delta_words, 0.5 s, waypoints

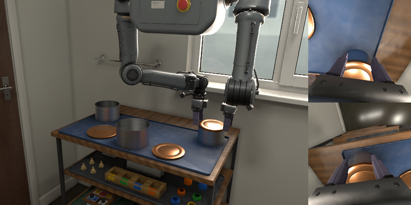R 384 474 1175, -4 100 7, -47 4 -88, 62. L 249 473 1246, 5 100 3, 47 -5 88, 63. Base. Camera 576, 1 29 96, 100 -3 0

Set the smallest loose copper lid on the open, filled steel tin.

R left 4 down 4 away 6 tipnear 1 tipleft 2 close 1 L right 8 down 2 tipnear 2 close 1
